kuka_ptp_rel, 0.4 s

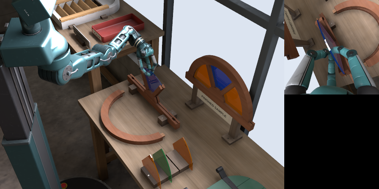R joints -59 61 30 -69 -103 -104, 485 351 216, 22 -48 -85, -78 44 -45, 0, tips 0 -6 151, 10 6 152, -5 3 151. Torso joints 691. Base. Camera 315 -1033 1329, 7 74 -67, 100 -9 -1

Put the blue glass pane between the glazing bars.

PTP_REL {A1 -0.04, A2 0.36, A3 -0.77, A4 0.09, A5 0.10, A6 0.39}
GRIP(20.2)
SET_thumb({thumb_x 0.0, thumb_y -8.7, thumb_z 5.1})
SET_index({index_x 7.8, index_y 4.6, index_z 8.1})
SET_middle({middle_x -8.8, middle_y 5.6, middle_z 8.2})
